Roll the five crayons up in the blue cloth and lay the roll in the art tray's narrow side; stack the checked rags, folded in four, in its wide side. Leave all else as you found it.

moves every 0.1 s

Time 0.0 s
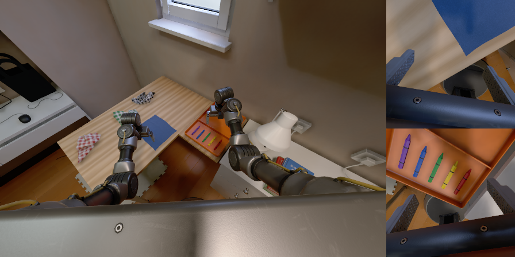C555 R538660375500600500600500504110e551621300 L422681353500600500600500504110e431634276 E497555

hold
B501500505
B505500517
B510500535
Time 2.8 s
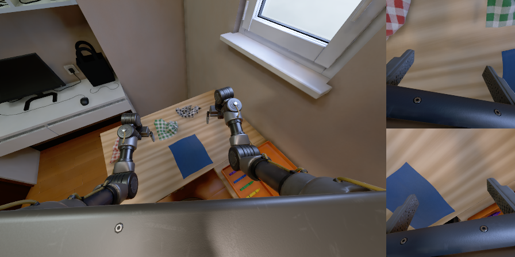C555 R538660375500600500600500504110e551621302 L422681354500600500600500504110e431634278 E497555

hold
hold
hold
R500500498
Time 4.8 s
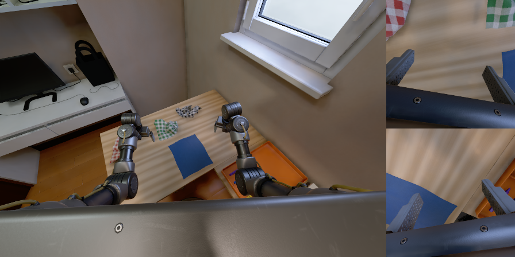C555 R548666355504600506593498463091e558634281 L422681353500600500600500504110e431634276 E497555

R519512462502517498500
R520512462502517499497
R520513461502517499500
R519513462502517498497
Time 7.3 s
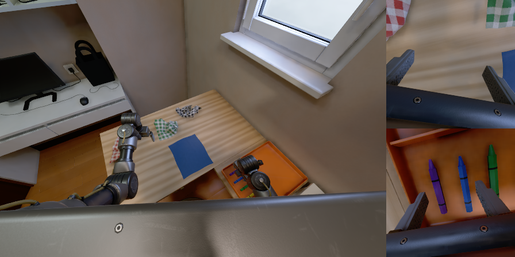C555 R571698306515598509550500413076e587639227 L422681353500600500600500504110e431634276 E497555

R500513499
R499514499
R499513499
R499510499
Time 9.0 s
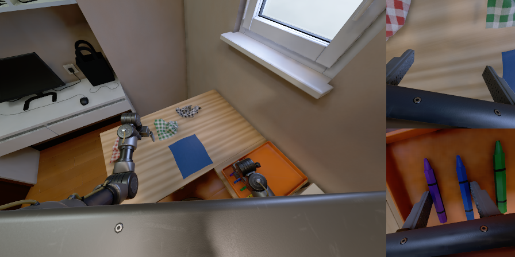C555 R571705305515598509550500413061e588639227 L422681353500600500600500504110e431634276 E497555

hold
R500500500500500500497
hold
R500500500500500500497
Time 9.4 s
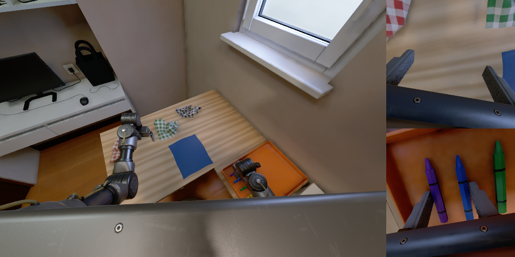C555 R571705305515598509550500413055e588639227 L422681353500600500600500504110e431634276 E497555

hold
R500500500500500500497
hold
R499500500500500500497
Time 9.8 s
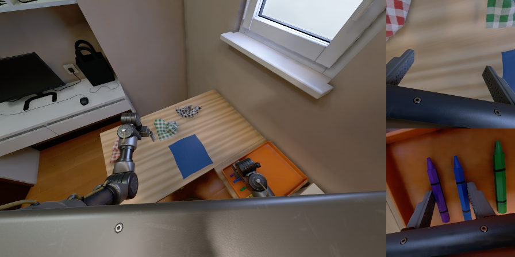C555 R571705305515598509550500413052e588639227 L422681353500600500600500504110e431634276 E497555

hold
R500500500500500500497
hold
R500500500500500500497
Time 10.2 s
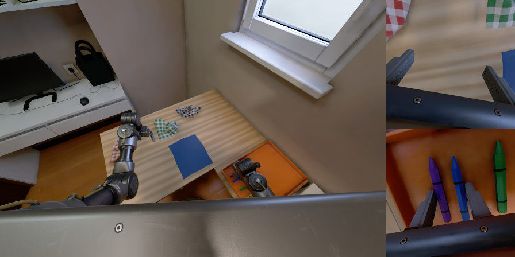C555 R571705305515598509550500413043e588639228 L422681353500600500600500504110e431634276 E497555

hold
R500499500500500500497
hold
R500500500500500500497
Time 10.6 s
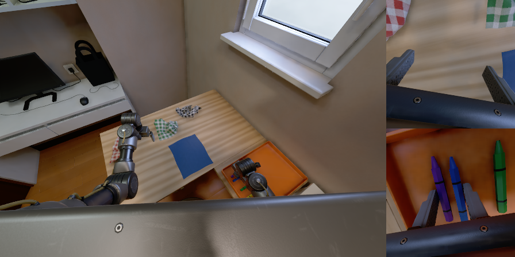C555 R571704305515598509550500413037e588639228 L422681353500600500600500504110e431634276 E497555

hold
R500500500500500500497
hold
R500500500500500500497
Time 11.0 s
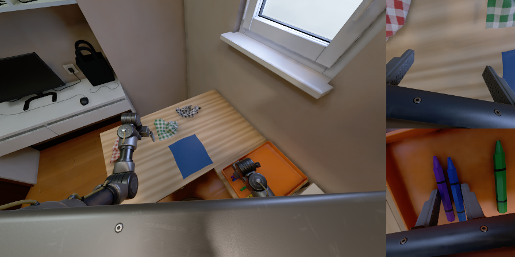C555 R571705305515598509550500413031e588639228 L422681353500600500600500504110e431634276 E497555

hold
R500500500500500500497
hold
hold
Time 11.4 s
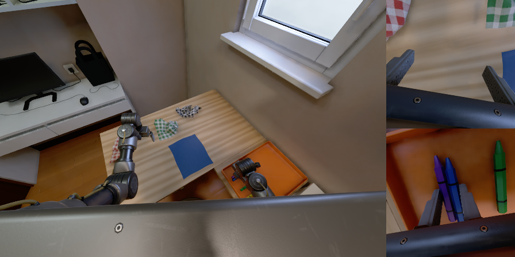C555 R571705305515598509550500413028e588639228 L422681353500600500600500504110e431634276 E497555

hold
R500500500500500500497
hold
R500500500500500500497
hold
hold
R500500500500500500497
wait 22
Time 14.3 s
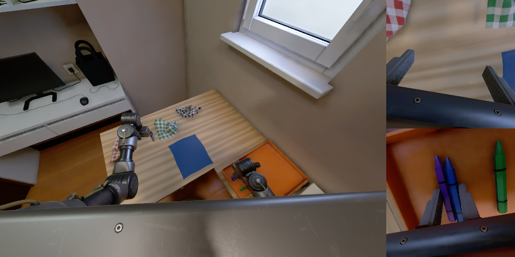C555 R571705305515598509550500413026e588639228 L422681353500600500600500504110e431634276 E497555

hold
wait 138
R500497500
R500493500
R499489501
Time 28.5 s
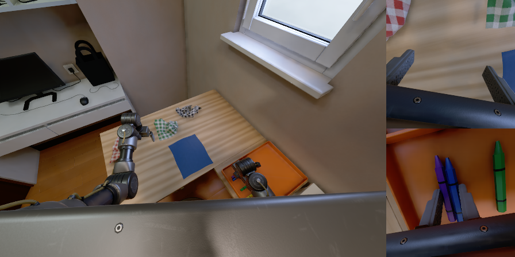C555 R571703305515598509550500413026e587639227 L422681353500600500600500504110e431634276 E497555

R499486501
R499484502
R499485502
R498487503
